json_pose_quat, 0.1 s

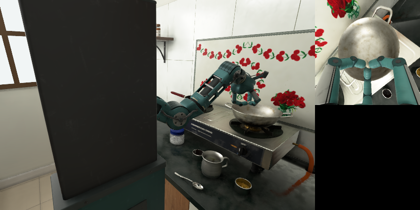R -89 -670 280, -12 -53 -84, -26 83 -49, 9, tips 0 -13 136, 11 6 135, -10 6 135. Base. Camera -438 94 503, 78 -55 -30, -58 -82 0
{"arm": {"position": [-0.089, -0.670, 0.280], "rotation": [0.093, 0.108, -0.952, 0.270], "gripper": 0.009, "thumb": [0.000, -0.013, 0.136], "index": [0.011, 0.006, 0.135], "middle": [-0.010, 0.006, 0.135]}, "base": [0.000, 0.000, 0.000]}

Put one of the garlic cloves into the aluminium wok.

{"arm": {"position": [-0.094, -0.696, 0.264], "rotation": [0.067, 0.046, -0.971, 0.226], "gripper": 0.000, "thumb": [0.000, -0.009, 0.133], "index": [0.004, 0.000, 0.130], "middle": [-0.004, 0.004, 0.132]}}
